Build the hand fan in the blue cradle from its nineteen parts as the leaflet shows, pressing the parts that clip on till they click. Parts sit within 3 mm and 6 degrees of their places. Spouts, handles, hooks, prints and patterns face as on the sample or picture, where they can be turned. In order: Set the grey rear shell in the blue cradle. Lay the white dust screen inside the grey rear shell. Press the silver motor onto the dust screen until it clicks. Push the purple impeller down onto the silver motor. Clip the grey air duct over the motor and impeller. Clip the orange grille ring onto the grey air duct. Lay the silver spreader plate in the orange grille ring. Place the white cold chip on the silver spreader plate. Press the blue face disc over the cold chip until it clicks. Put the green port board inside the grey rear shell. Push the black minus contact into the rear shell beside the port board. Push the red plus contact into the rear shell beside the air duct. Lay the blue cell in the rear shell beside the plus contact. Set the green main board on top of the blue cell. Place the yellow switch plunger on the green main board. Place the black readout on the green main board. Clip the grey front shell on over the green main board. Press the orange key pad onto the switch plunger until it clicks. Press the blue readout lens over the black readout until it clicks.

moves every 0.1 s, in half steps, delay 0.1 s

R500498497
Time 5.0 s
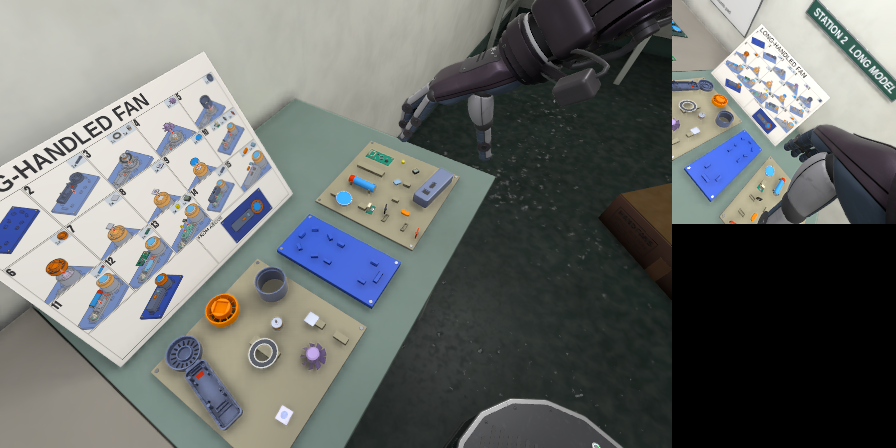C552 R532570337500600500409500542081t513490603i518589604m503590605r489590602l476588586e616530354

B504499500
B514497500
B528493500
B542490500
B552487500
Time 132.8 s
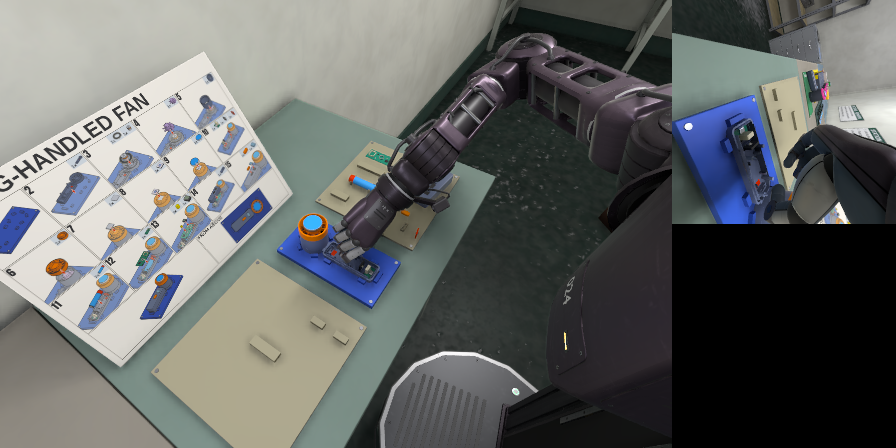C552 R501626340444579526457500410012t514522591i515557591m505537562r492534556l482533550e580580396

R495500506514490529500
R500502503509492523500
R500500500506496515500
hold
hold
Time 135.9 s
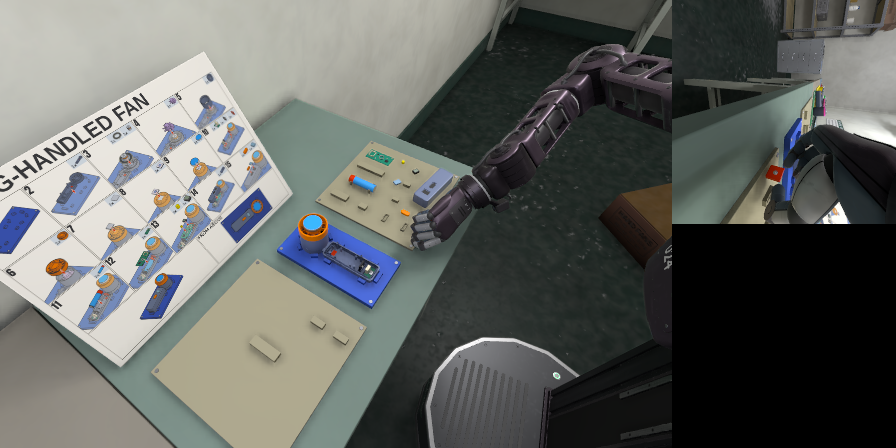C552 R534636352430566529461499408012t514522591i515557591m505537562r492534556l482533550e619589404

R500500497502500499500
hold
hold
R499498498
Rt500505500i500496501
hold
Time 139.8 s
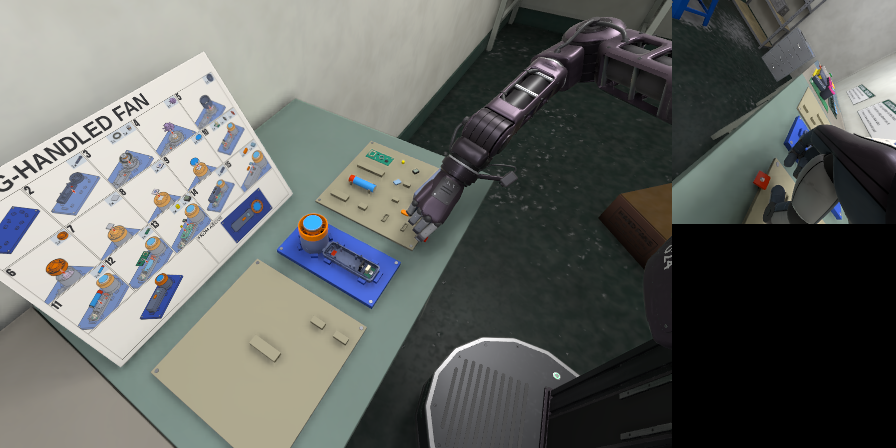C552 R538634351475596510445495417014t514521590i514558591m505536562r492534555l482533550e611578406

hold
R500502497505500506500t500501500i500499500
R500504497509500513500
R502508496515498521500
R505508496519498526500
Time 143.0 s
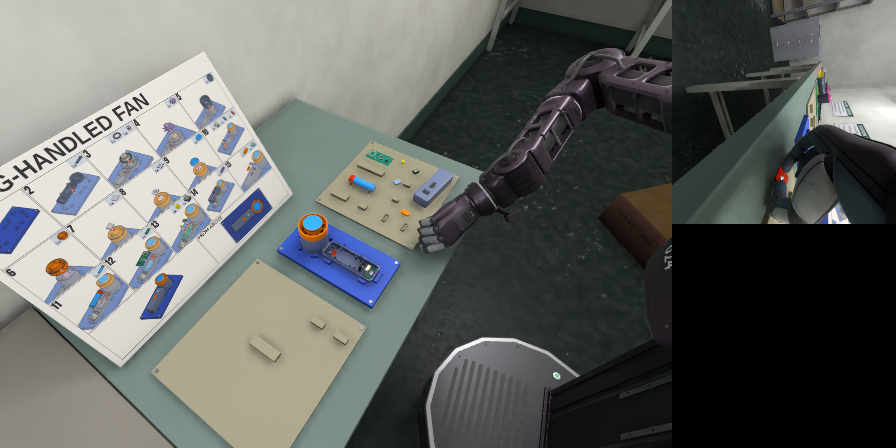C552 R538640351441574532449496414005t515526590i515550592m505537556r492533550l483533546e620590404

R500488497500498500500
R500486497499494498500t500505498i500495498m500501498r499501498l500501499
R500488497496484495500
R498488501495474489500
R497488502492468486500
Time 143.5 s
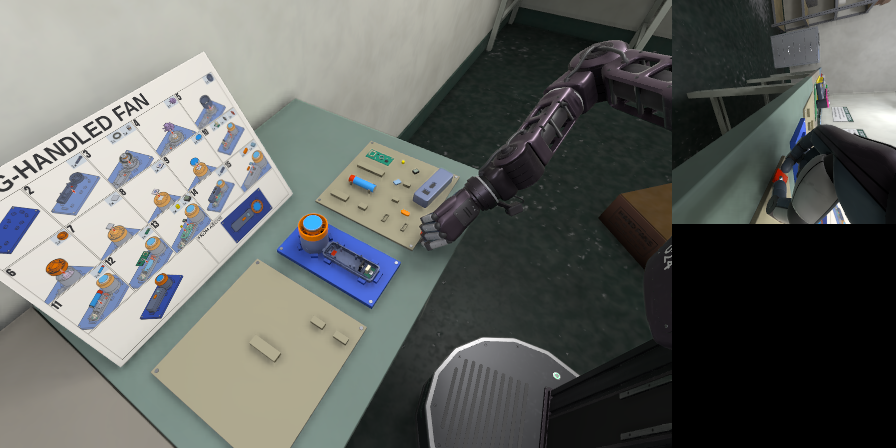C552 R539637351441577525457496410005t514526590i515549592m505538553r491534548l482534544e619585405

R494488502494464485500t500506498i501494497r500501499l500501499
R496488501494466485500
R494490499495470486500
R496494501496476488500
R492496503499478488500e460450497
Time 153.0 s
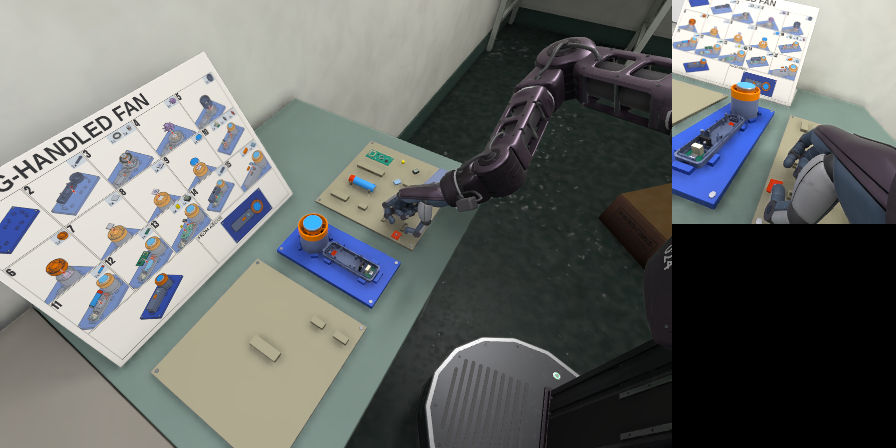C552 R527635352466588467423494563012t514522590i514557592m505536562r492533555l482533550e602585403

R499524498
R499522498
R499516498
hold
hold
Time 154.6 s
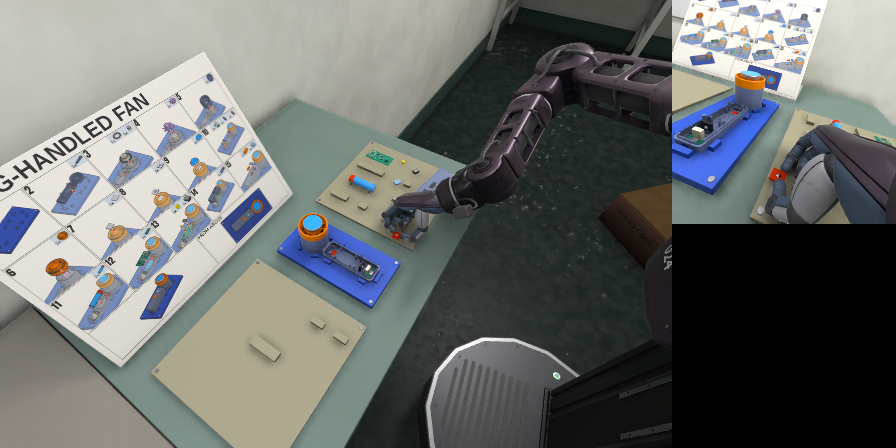C552 R527640352467588466421494561004t515526590i516550591m506536560r492534553l483533548e603587402

Ri500497499m500500497r500500498l500500498
Rr500501498
Rt500503499i500497498l500501499
Rt500504499i500496498m500501498r500501498l500501499
R500494497t500504498m500500498r500500498l500501498
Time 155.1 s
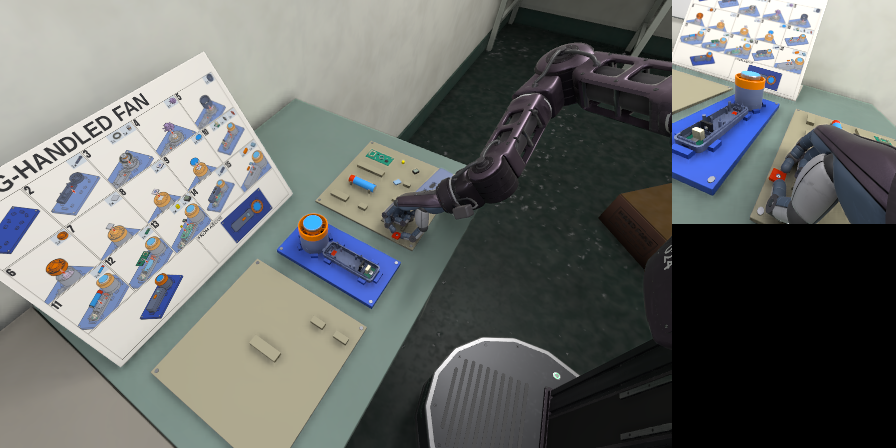C552 R526640352467588466421494561004t515526590i515550592m506537556r492534551l482534546e603587402

R500490497502498499500t500505498i501495497m500500498r500500498
R499486498503494498500t500504498m500500498r500501498l500500498e495482504
R499490498506490495500t500502499i501497498e492480503
R499492498513482491500m500500501r499501500l500500501e488474504
R498494497519476489500i500498499r499500501e485472503
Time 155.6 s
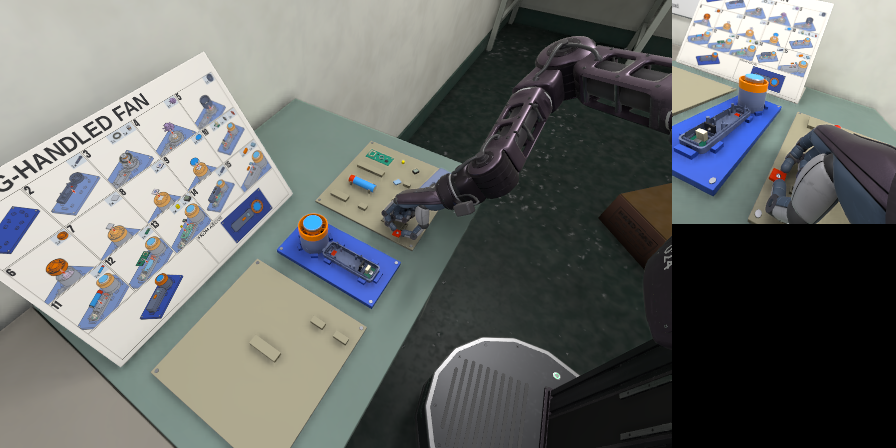C552 R527638352472591468417494555004t515526590i515549592m506537554r492535548l482534544e601583403

R496492498523470488500m500500502r500500502
R498492497523470488500
R499494498523468488500
R500494497525470489500
R499494496526468491500
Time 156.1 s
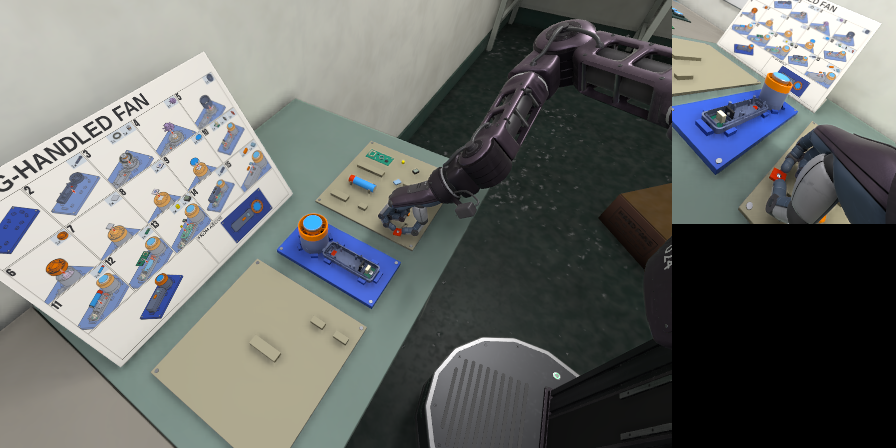C552 R527636352488598481405494531004t515526590i515550592m506537556r492535550l482534545e597576403

R499492496525470494500
R500494497526470495500
R500494497526470495500e483474497
R500496497528468497500
R500494497526468498500
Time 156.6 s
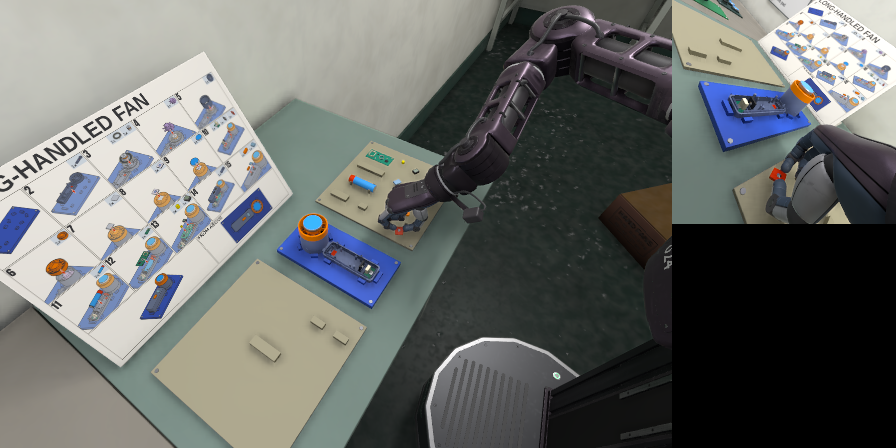C552 R527635352494600502400494504004t515526590i515550592m506537556r492535550l482534545e592571402

R502496496526470501500
R502496496526470501500
R503496498527470503500e488484494
R503496498526468505500
R503496498526468505500
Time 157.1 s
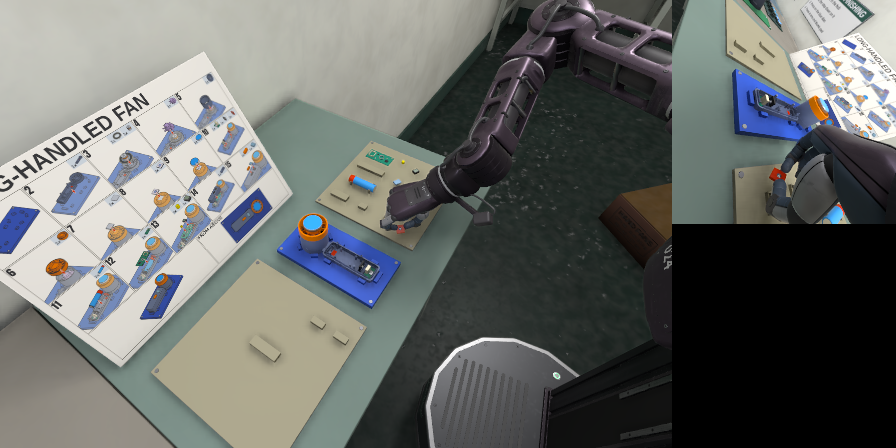C552 R527634353489597522403494477004t515526590i515550592m506537556r492535550l482534545e590567401

R504498499525470507500
R504498499526470508500t500501500m500500501l500499501
R504498499525470511500
R504498499524470512500t500502500i500496498e505492504
R506498501522470513500
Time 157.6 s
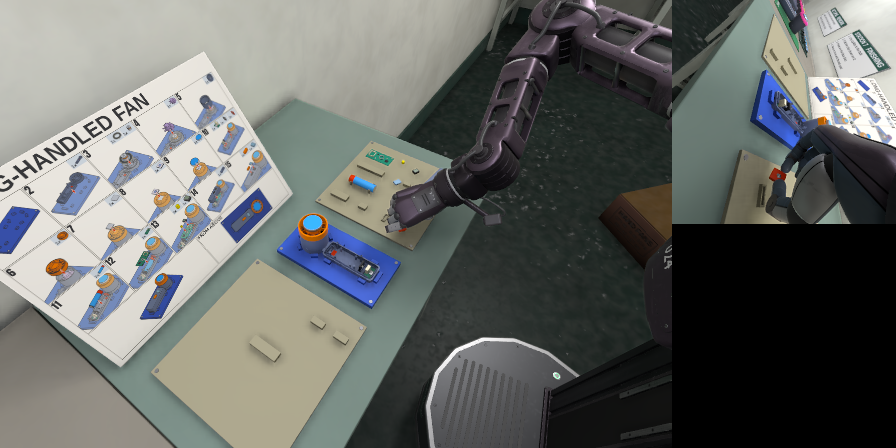C552 R528634354474589537413495451004t515526590i515549592m506537557r492535550l482534546e590566401

R506498501522470513500
R506498501522470513500
R508500501521468515500e530516510
R507500502520468517500
R507500502519470519500t501503499
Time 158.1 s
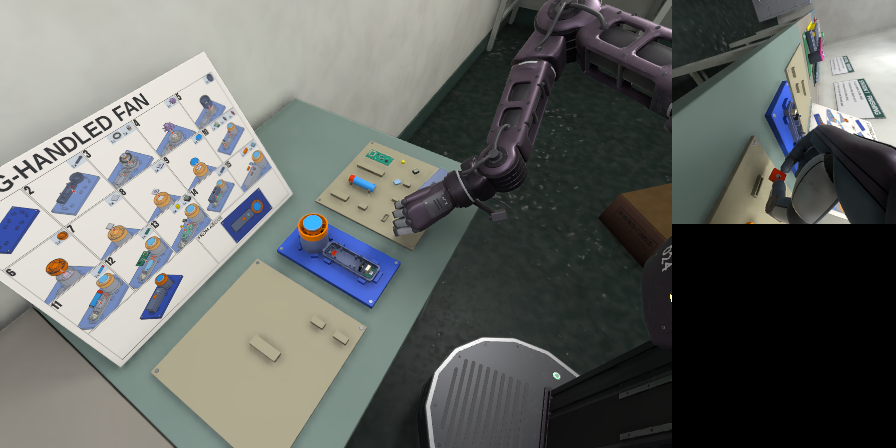C552 R528633355453577543429496429004t515526591i515549592m506537557r492535550l482533546e596568403

R505500504517470520500
R505500504515470521500t500503499
R505500504515470521500
R505502504514470522500
R505502504513472521500
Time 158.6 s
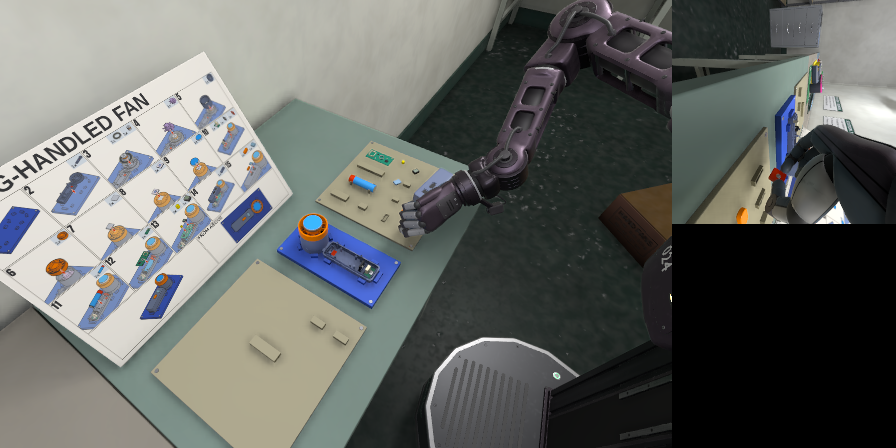C552 R529633356430561537451496413004t516526591i515549592m506537557r492535550l482533546e605572406

R504506502509478516500
R501508502505486511500
hold
R500502500
hold
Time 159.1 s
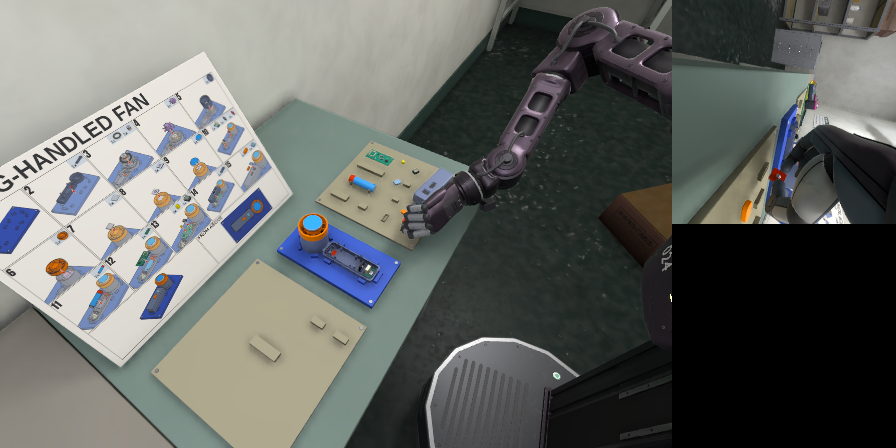C552 R529634356421553531461496408004t516526591i515549592m506537557r492535550l482533546e610575407

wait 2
R498502497507500500500
R498504497514500499500
R498506497520500500500
R498506497522500499500
R499506496516500501500e489506495
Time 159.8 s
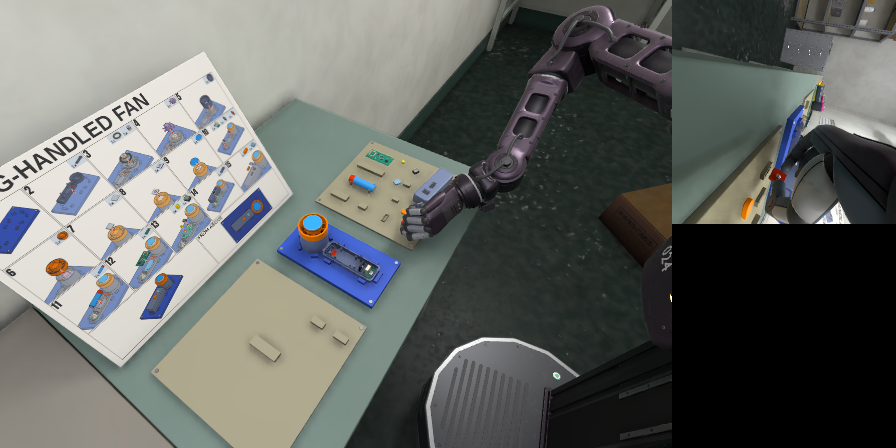C552 R529635356421549537461507408004t516526591i515549592m506537557r492535550l482533546e606574406

R499506496508500501500
R502506496502500499500
R501502494
R501500494496500501500
R500502497492500506500
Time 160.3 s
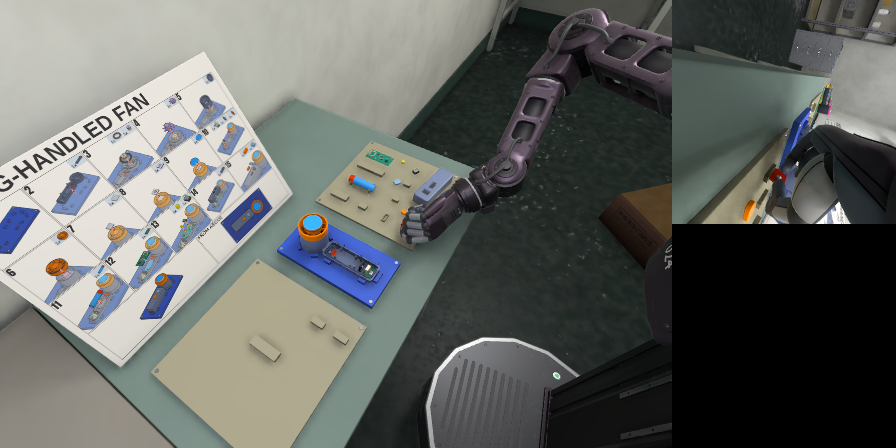C552 R529636356421548538461509408005t515526591i515549592m506537557r492535550l482533546e605575405

R500502500489500508500t501504499
R501502502492500509500
Rt500504498i501497499m500500499r500500499l501501499
Ri500497499m500500498
Rt499503501i500497502m500500506r500498505l500499505
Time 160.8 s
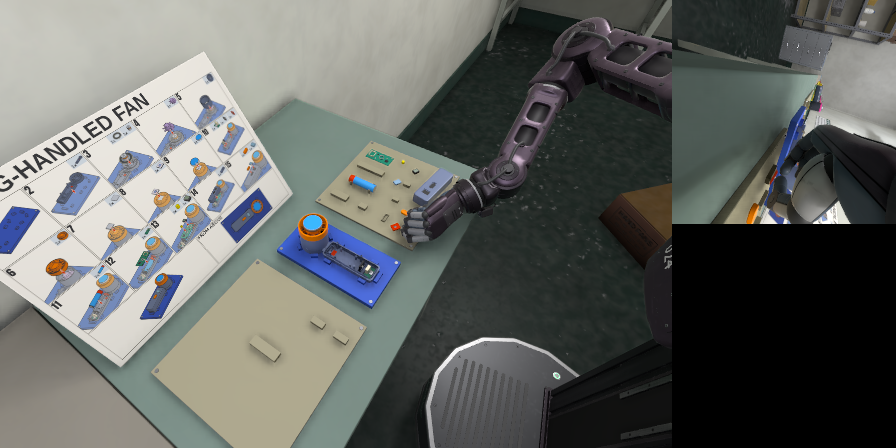C552 R529636356419546536461502408000t515531589i516544590m506537556r492535550l482534545e609579406

Ri500498502
Rt499503502l500499504
R499496498499502498500t499490501i498514500
R499488498496502495500
R497484500492504486500
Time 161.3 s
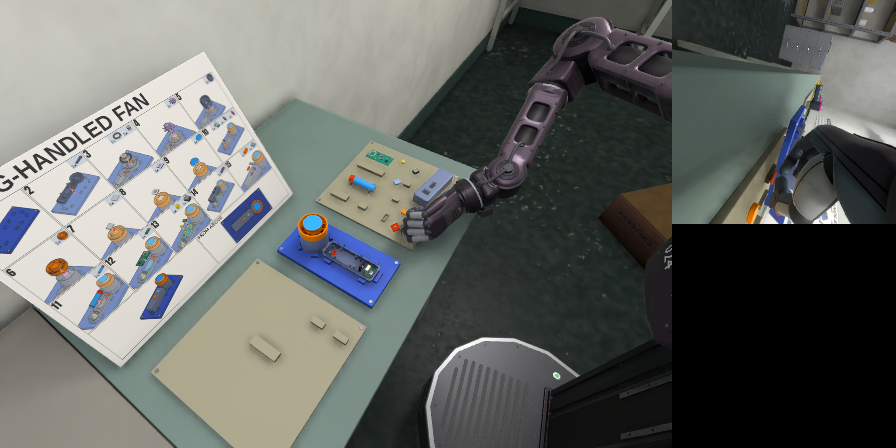C552 R529635356420548536460502408007t514525591i515553592m506537562r492533555l482533550e609578406

R497486500488506477500
R496490501484506467500
R496492501481506464500
R494492502481508464500
R494494502481508464500
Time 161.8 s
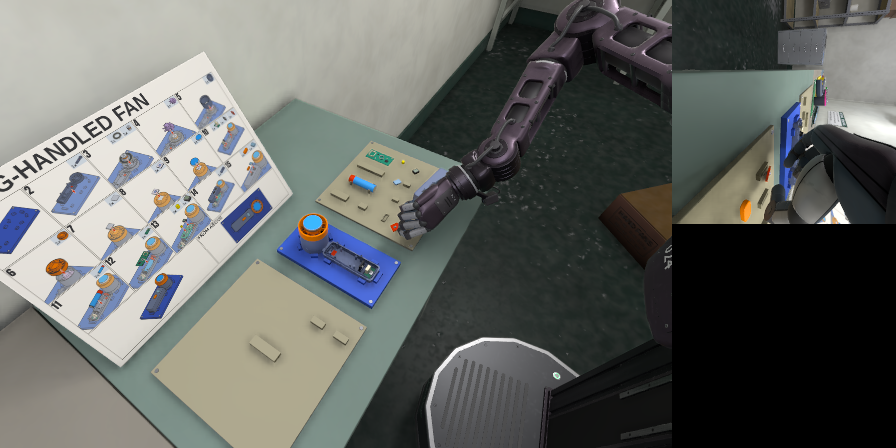C552 R528633357437571532455500411012t514522591i514557592m506537562r492533555l482533550e603566406

R496494501480508463500e471446491
R494494502478508464500
R496496501477508465500
R494496502477508465500
R494496502482508469500
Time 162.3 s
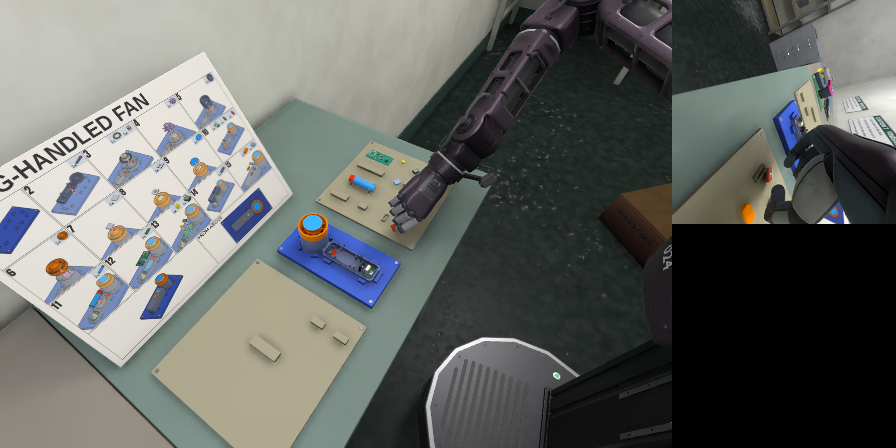C552 R528633357463591520450498414012t514522591i514557592m506537563r492533555l482533550e594551402

R496496501486506478500e468456476
R498498501491504484500e485482489
R500500500492504489500e496494498
R498500501493504490500e496498498
R499500498493504490500e497506500
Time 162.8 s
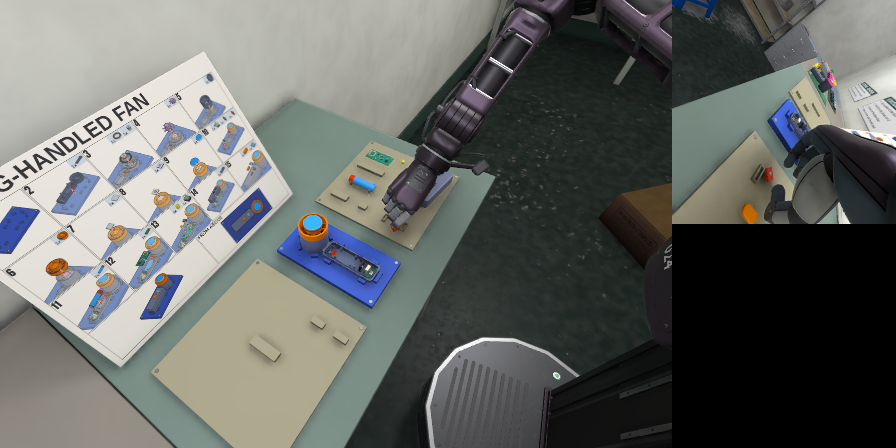C552 R527633358476596513446498416012t514522591i514557592m506537563r492533555l482533550e589545398

R496498498489504485500e512532513
R497498500482504476500
R497496502476506471500
R496496505474508467500
R495498504475508469500
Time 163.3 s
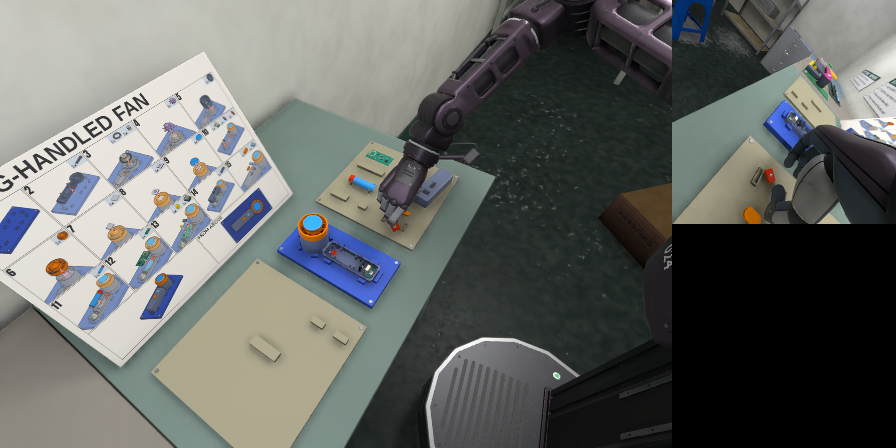C552 R527633358496600498441496419012t514522591i514557592m506537563r492533555l482533550e593557402

R494498502475508469500
R494498502475508473500
R496498501479506478500
R498500501488504487500
R500500500495502494500
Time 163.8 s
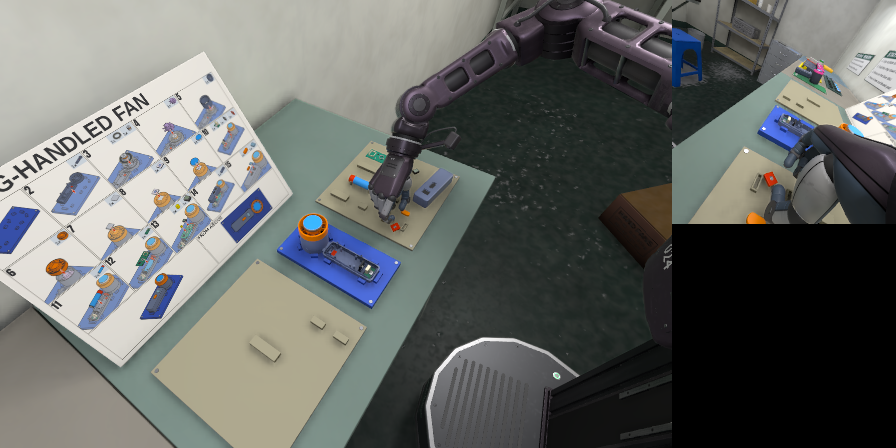C552 R526632358516597480436495423012t514522591i514557592m506537563r492533555l482533550e590564401

hold
hold
R500500497502490503500
R501502494505482506500
R500504493506472508500
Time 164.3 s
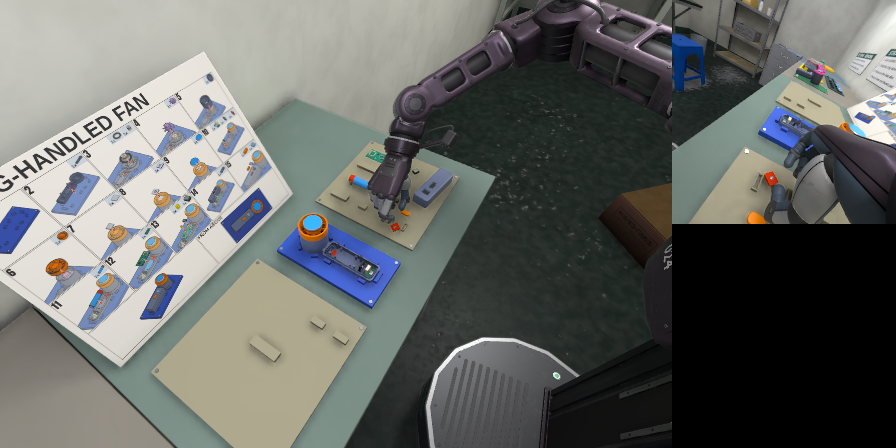C552 R526633358516597481440495420012t514522591i514557592m506537563r492533555l482533550e590565401

R500506490507466510500
R500506490507460510500
R501506492508460511500e476500488
R501506492507462512500
R501504492505462514500
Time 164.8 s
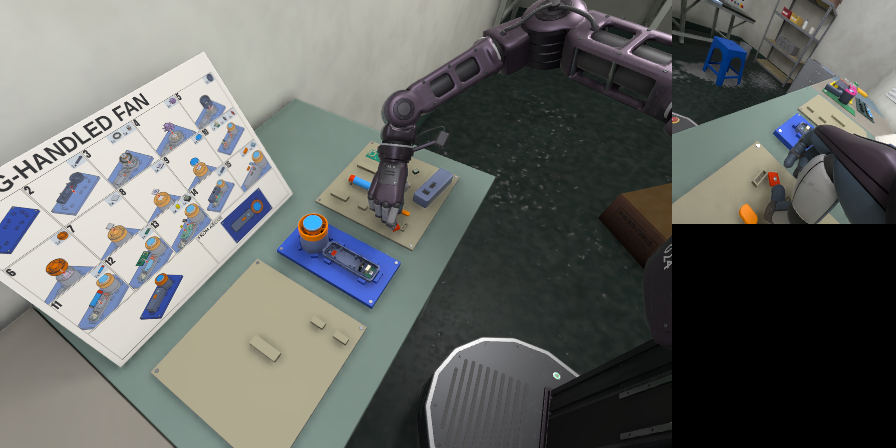C552 R526634357512599492468496405012t514522591i514557592m506537563r492533555l482533550e585566398

R501506492504460512500
R501506494504460512500
R502506493503462510500
R502506493501464512500
R501508494500472510500
